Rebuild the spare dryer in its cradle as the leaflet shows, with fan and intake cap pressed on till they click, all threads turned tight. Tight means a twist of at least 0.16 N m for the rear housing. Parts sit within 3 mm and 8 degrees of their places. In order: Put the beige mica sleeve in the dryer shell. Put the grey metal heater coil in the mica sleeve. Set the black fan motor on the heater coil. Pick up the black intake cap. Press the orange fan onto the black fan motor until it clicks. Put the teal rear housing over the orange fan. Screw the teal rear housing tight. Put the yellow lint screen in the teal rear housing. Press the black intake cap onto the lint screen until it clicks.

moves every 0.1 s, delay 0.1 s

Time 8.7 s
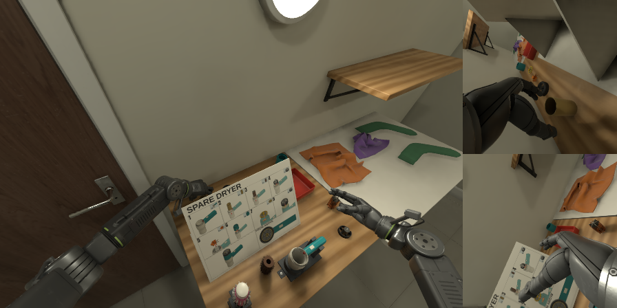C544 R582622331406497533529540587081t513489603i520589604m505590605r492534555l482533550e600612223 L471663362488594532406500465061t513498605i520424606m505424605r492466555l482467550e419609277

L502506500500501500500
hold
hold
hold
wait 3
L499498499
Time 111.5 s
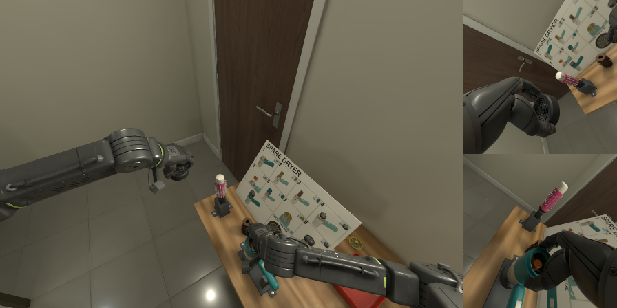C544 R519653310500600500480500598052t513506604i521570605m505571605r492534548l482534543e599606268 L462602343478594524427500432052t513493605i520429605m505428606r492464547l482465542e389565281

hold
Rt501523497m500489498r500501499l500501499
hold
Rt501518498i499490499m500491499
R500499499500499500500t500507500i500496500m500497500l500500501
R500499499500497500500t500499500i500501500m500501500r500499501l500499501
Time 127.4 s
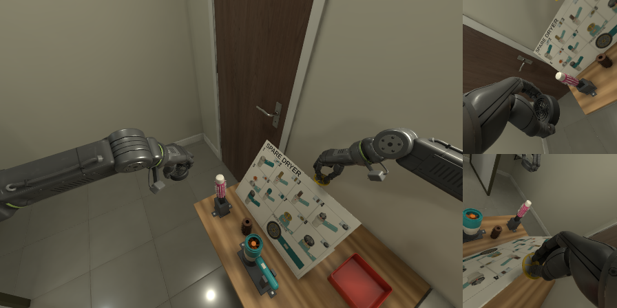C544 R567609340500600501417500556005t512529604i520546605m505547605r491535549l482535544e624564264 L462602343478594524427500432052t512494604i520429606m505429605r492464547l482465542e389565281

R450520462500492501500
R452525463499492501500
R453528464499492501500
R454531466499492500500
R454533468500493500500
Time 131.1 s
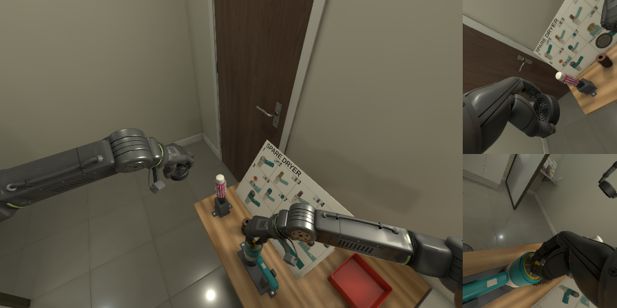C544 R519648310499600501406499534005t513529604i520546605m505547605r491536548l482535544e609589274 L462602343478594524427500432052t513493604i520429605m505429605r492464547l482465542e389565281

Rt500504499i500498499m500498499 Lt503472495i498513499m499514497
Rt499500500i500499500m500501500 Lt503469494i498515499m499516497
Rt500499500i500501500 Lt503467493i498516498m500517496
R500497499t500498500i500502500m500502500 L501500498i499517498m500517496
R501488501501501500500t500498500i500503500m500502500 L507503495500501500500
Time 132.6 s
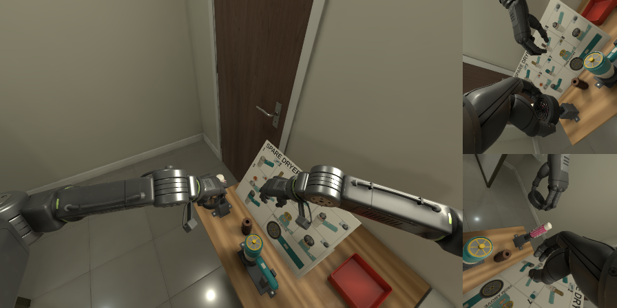C544 R534616331512598518419500558022t512522605i520557606m505556605r492534553l482534548e614575277 L490620327485595527412500452051t513493604i520429605m505429605r492464547l482465542e403580290

R518465527506510495500 L544530472499515499500
R515471522505507496500 L543528473499514499500
R512477517503506496500l500499501 L541527474499514499500
R507486510 L537524476499512499500
L532521479499510499500
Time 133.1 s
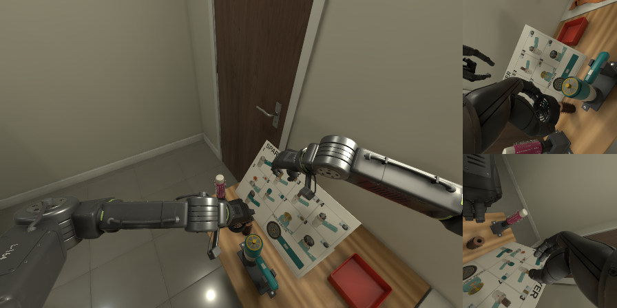C544 R541603342522595523427500568022t512522605i520557606m505556605r492534555l482533549e613571280 L509633315492596528404500472051t513493604i520429605m505429605r492464547l482465542e417590294

R500498500501500500500 L526517483499508499500
R499499499 L520515487499506499500
L512512491
L506510495500502499500
L502506497
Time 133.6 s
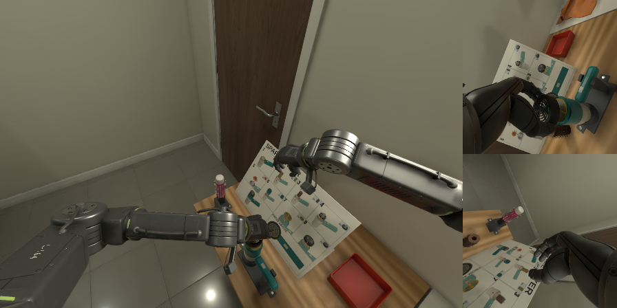C544 R542602343522595524427500569022t512522605i520557606m505556605r492534555l482533550e613571280 L519640310495596527402500481051t513493604i520429605m505429605r492464547l482465542e423594294

hold
L499500499
hold
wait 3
L498500499
hold
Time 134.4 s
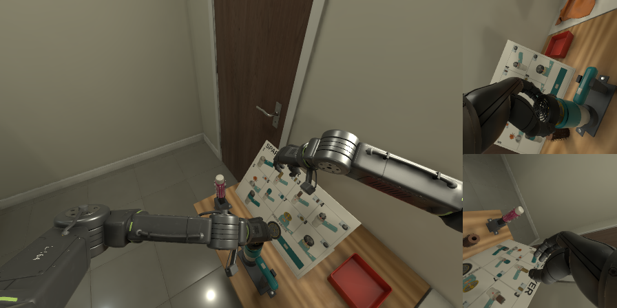C544 R542602343522595524427500569022t512522605i520557606m505556605r492534555l482533550e613571280 L519642309496596527402501482051t513493604i520429605m505429605r492464547l482465542e423595294

hold
hold
hold
L500501499499500500500
L500502499
L499504499
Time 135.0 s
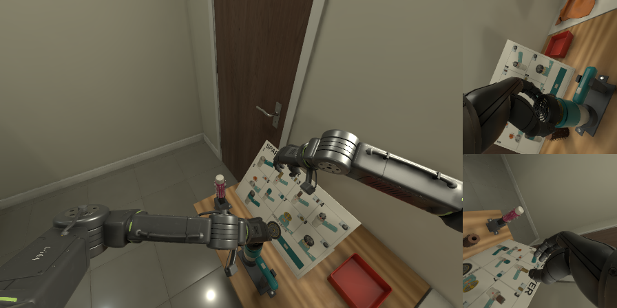C544 R542602343522595524427500569022t512522605i520557606m505556605r492534555l482533550e613571280 L519642309496596527402501482051t513493604i520429605m505429605r492464547l482465542e423595294

L499506499
L499507499
L499507499
L499507499
L499506498
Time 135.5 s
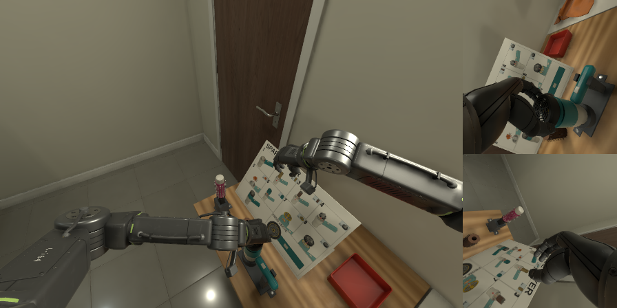C544 R542602343522595524427500569022t512522605i520557606m505556605r492534555l482533550e613571280 L519645309496596526402500482051t513493604i520429605m505429605r492464547l482465542e424596293

L499506498
L499506499
L499507499
L499507499e502499502
L499507499e502499502
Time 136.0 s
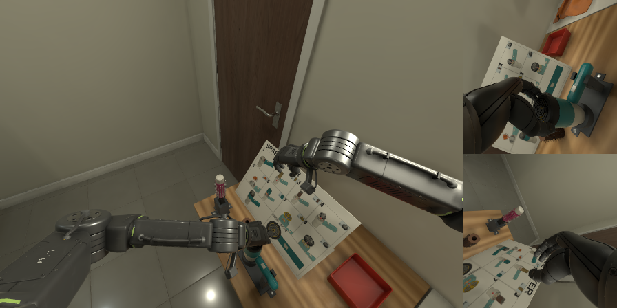C544 R542602343522595524427500569022t512522605i520557606m505556605r492534555l482533550e613571280 L519648309496596526402501482051t512493604i520429605m505429605r492464547l482465542e424597292

L499508499e502501501
L499510500e501503498
L499510500499500501500
L499500500500500500500
hold
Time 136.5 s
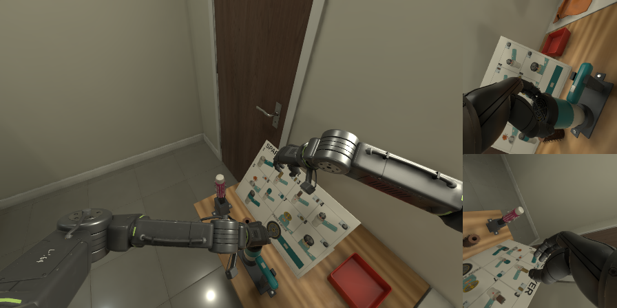C544 R542602343522595524427500569022t512522605i520557606m505556605r492534555l482533550e614571281 L520649310496596527402501482051t511493604i519430605m504429605r492464547l482465542e424597293

hold
hold
hold
hold
hold
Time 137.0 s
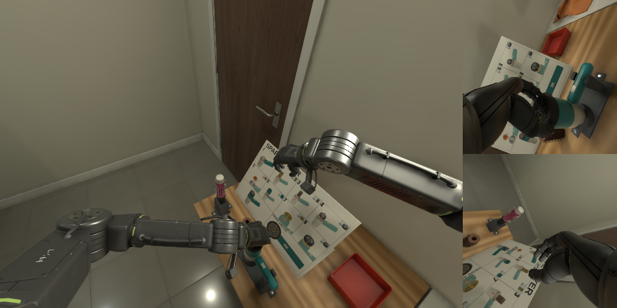C544 R542602343522595524427500569022t512522605i520557606m505556605r492534555l482533550e614571280 L519648310496596527402501482051t511493604i520430605m505429605r492464547l482465542e424597293

L499500499
hold
hold
hold
L499499499
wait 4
L499501499t501483499i499508500m500509499
L498501499499501501500t499500500i500501500m500501500
Lt500501500i500499500m500499500
L499501500499500501500t500501500i500498500m500498500
L499500499t500501500i500498500m500498500
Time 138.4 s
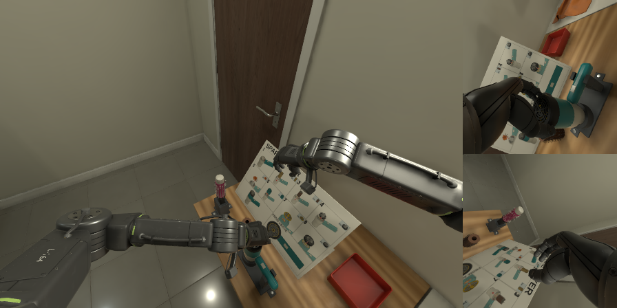C544 R542602343522595524427500569022t512522605i520557606m505556605r492534555l482533550e613571280 L519648309495596526401500483055t512496604i520428605m505428605r492464547l482465542e424596293

L499497499t500502500i500498500m500498500
L499489499t501508500i500492500m500492500r500500501l500502502
L497480499t501508500i500490500m500490500r500502505l500502505
L486474500t501505500i500493500m501493500r500501504l500501503
L473472502i500499500m501499500l500499504
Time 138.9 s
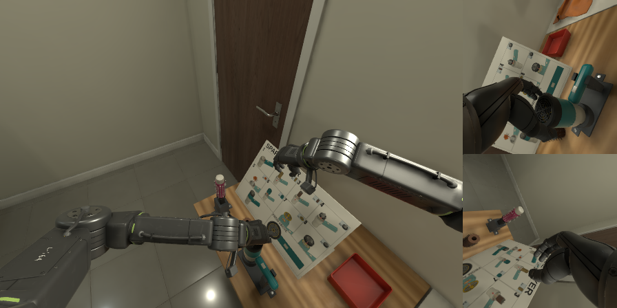C544 R542602343522595524427500569022t512522605i520557606m505556605r492534555l482533550e613571280 L519644309495597526402500482072t512503604i520418605m505418605r492465550l482467545e422594294

L461473504r500500502l501500503
L454475504l501501503
L453478504l501501502
L457481503t500499501r500500502l500500501
L463484502500500500500l500500501
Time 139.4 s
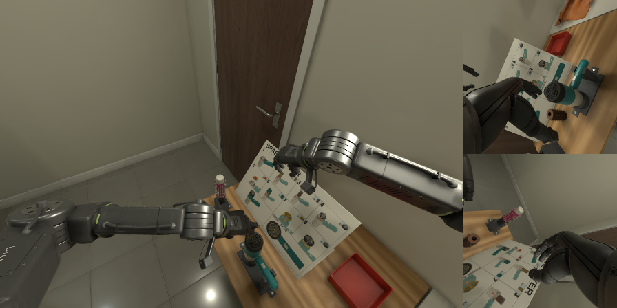C544 R542602343522595524427500569022t512522605i520557606m505556605r492534555l482533550e614571280 L504634311495596526402500482072t513503604i520419606m506419605r492466553l482467549e409586291

L469487502t500499500r500500502
L475489502e478481490
L481491501
L489494500
hold
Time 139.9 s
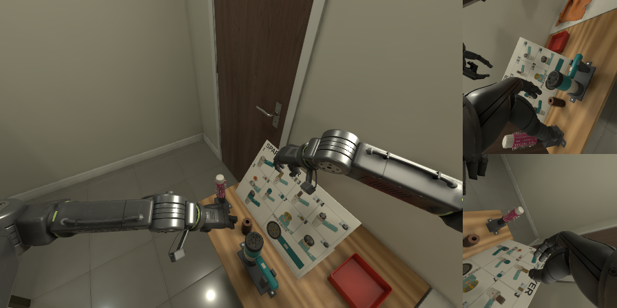C544 R542602343522595524427500569022t512522605i520557606m505556605r492534555l482533550e614571280 L490628312496596526402500482071t513502604i520419606m506419605r492466555l482467550e396577285

hold
hold
hold
hold
L500500499
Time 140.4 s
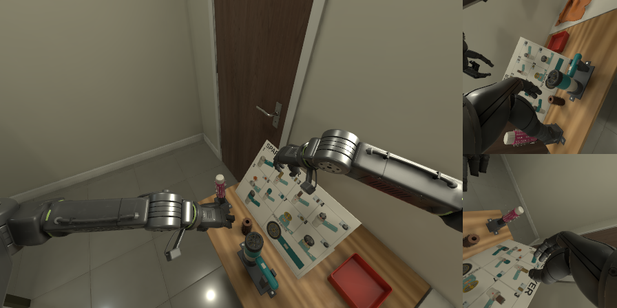C544 R542602343522595524427500569022t512522605i520557606m505556605r492534555l482533550e614571280 L489628312495596526402500482071t513502604i520419606m506419605r492466555l482467550e396577285

hold
hold
hold
hold
hold
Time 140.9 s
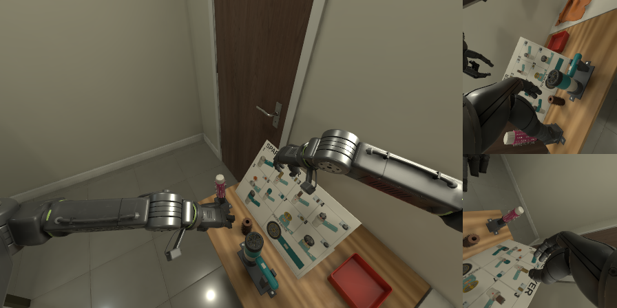C544 R542602343522595524427500569022t512522605i520557606m505556605r492534555l482533550e614571280 L490628312495596526402500482071t513502604i520419606m506419605r492466555l482467550e396577285

done
